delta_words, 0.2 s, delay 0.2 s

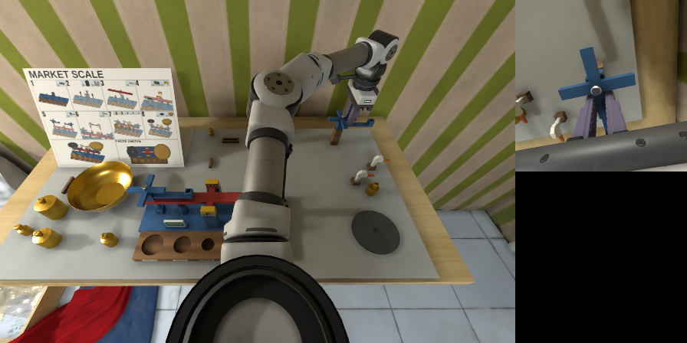R 304 465 581, -1 100 0, -1 0 100, 14. Base. Head 0 52. Camera 586, 0 79 61, 100 0 0

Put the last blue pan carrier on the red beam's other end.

R left 1 up 55 near 1 tipaway 0 close 14 B500500500 E500500
